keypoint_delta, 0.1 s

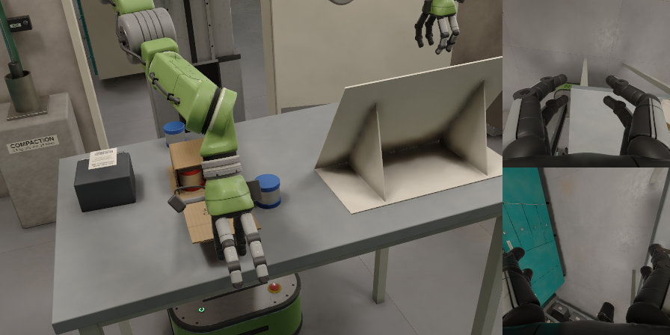R -57 543 592, 11 88 -45, -21 47 86, 126, tips 18 -93 133, 18 94 134, -18 92 134, -18 -93 134. L 499 496 1442, 0 100 0, 38 0 -92, 57, tips 19 36 146, 18 -36 146, -18 -37 146, -18 37 146. Base. Camera 635, -4 52 86, 100 8 0

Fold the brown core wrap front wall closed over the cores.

R498520509500498500500499500t500499501i500500499m500501500r500501500 L500500500498500504502500495t500500500i500500500m500499500r500501500 B500500500
